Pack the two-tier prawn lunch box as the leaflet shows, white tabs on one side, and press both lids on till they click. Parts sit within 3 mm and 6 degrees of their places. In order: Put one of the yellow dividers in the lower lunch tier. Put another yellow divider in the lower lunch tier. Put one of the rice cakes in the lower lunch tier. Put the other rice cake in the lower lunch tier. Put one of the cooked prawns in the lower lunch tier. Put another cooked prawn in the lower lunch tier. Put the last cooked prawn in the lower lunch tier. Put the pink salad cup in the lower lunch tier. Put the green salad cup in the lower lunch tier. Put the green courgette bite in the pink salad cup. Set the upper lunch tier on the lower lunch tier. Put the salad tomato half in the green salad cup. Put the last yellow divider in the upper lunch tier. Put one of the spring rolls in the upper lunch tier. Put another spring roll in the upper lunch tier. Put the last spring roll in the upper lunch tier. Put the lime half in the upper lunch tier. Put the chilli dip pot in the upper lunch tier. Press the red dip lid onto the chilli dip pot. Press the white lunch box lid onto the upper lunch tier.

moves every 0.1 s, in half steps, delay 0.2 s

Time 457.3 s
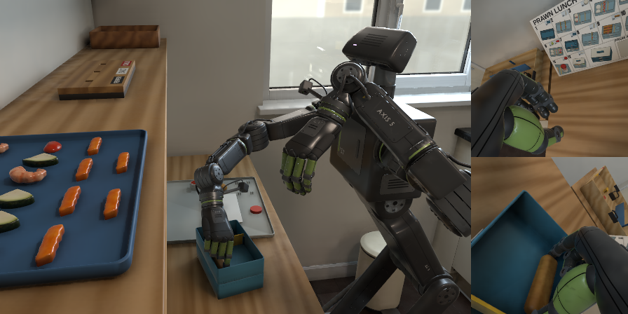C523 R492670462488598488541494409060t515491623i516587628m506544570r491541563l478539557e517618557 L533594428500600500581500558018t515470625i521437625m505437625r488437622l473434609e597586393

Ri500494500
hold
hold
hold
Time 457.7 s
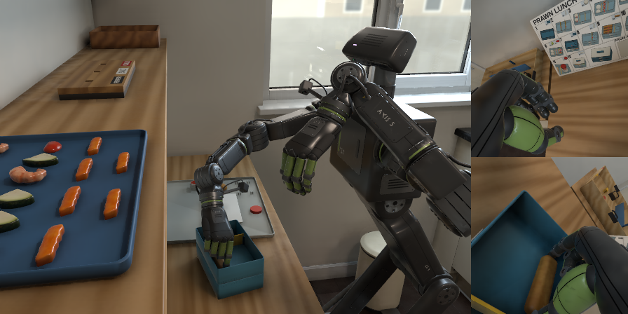C523 R492670462488598488541494409060t515490623i516586628m506544570r491541563l478539557e517618557 L533594428500600500581500558018t515470625i521437625m505437625r488437622l473434609e598586393

hold
Rt501505501
hold
hold
Ri499495500
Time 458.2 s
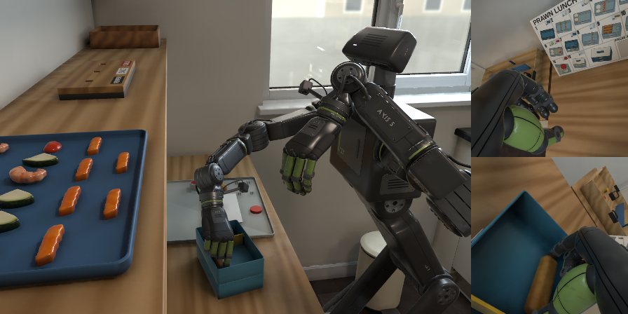C523 R492670462488598488541494409059t515491623i516586628m506544570r491541563l478539557e517618557 L533594428500600500581500558018t515470625i521437625m505437625r488437622l473434609e598586393

hold
hold
hold
hold
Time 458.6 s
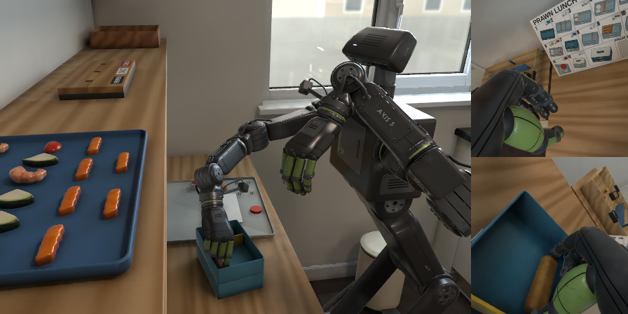C523 R492670462488598488541494409059t516491623i515586627m506544570r491541563l478539557e517618557 L533594428500600500581500558018t515470625i521437625m505437625r488437622l473434609e598586393

Ri501495501
hold
Rt499504501
hold
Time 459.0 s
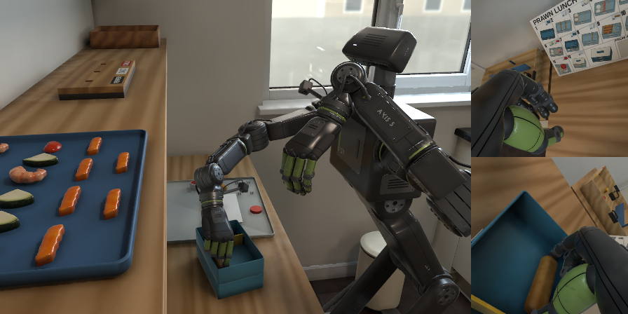C523 R492670462488598488541494409059t516491623i515586628m506544570r491541563l478539557e517618557 L533594428500600500581500558018t515470625i521437625m505437625r488437622l473434609e598586393

hold
Ri501495500
hold
hold
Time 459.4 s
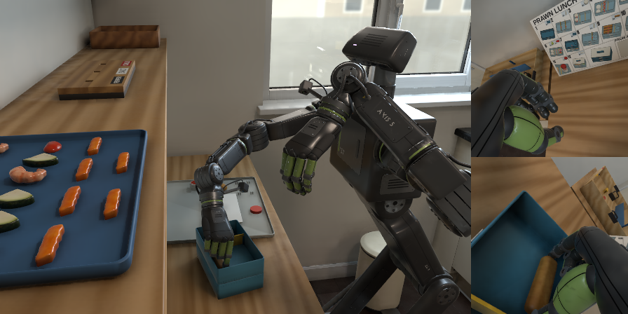C523 R492670462488598488541494409059t515491623i516585628m506544570r491541563l478539557e517618557 L533594428500600500581500558018t515470625i521437625m505437625r488437622l473434609e598586393

Rt500504501
hold
Ri500495500
hold
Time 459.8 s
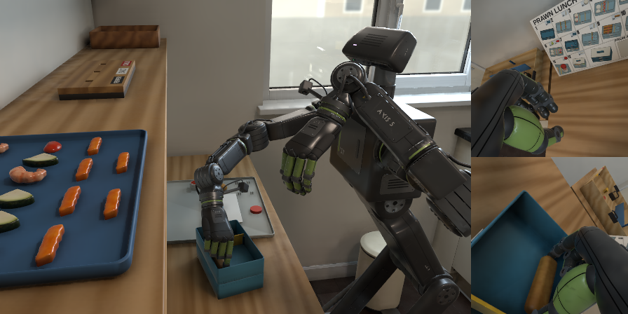C523 R492670462488598488541494409059t515490623i516585628m506544570r491541563l478539557e517618557 L533594428500600500581500558018t515470625i521437625m505437625r488437622l473434609e598586393

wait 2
Rt501505501
Rt500497500i499523495m500500505r499500502l500500502
Ri499527493
Ri499524493r500500502
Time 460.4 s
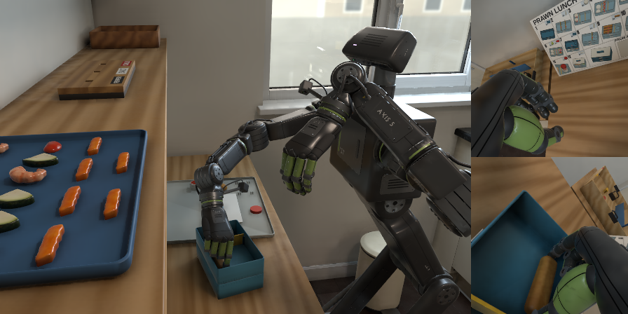C523 R492670462488598488541494409059t515490623i516585628m506544570r491541563l478539557e517618557 L533594428500600500581500558018t515470625i521437625m505437625r488437622l473434609e598586393

Ri500505498r500500502l501500502
Rt500497499i500501500l501500501
Rr500499501
Rt500496498
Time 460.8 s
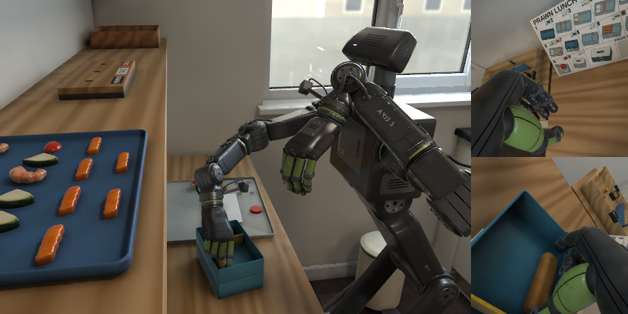C523 R492670462488599488541494409070t515490624i515607623m506544575r490541566l479539559e517617557 L533594428500600500581500558018t515470625i521437625m505437625r488437622l473434609e598586393

Rt500495498
Ri500501499
hold
Rt501495498
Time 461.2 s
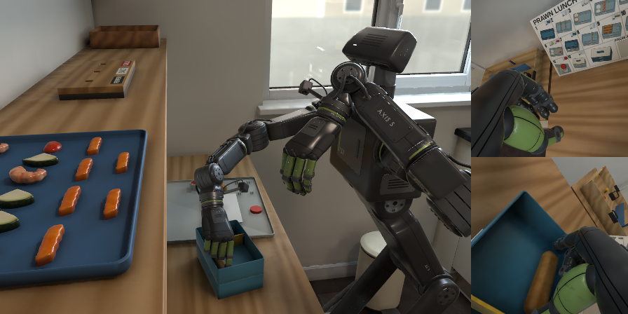C523 R492670462488598488541494409070t515489623i515605624m506544575r490540566l479539559e517617557 L533594427500600500581500558018t515470625i521437625m505437625r488437622l473434609e598586393

Rt501496499
hold
Rt501497499i500501500
Rt502498499i500499501
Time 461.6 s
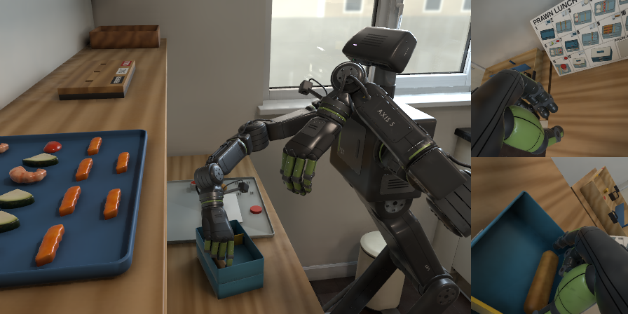C523 R492670462488598488541494409071t515489623i515605623m506544575r490540566l479539559e517618557 L533595427500600500581500558018t515470625i521437625m505437625r488437622l473434609e598586393

Ri500497501
Rt502498499
Ri500501500
Rt501499499
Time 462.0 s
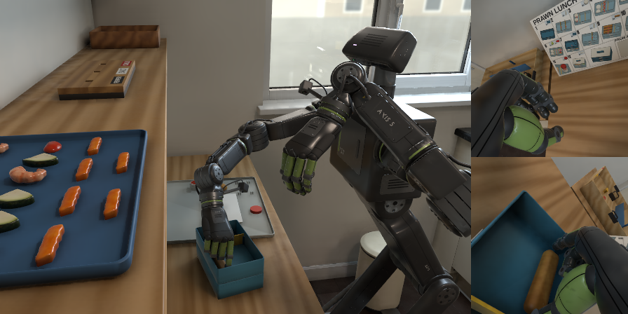C523 R492670462488598488541494409069t517489623i515602624m506544575r490540566l479539559e517618557 L533594428500600500581500558018t515470625i521437625m505437625r488437622l473434609e597586393

Rt500500499
Rt499502500
Rt497503501
Rt499501501
Rt497498501
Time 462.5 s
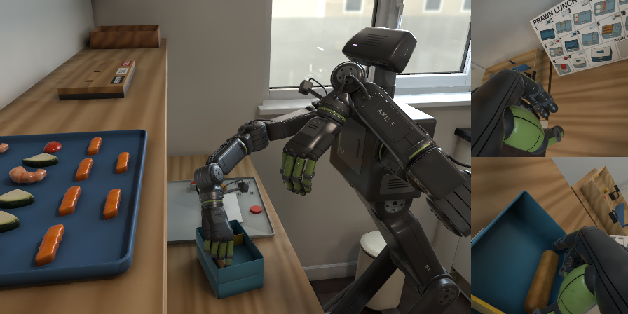C523 R492670462488598488541494409070t517490622i515605624m506544575r490540566l479539559e517618557 L533594428500600500581500558018t515470625i521437625m505437625r488437622l473434609e597586393

Rt498497500
Rt501497500
Rt501501501i500498501
Ri500497501
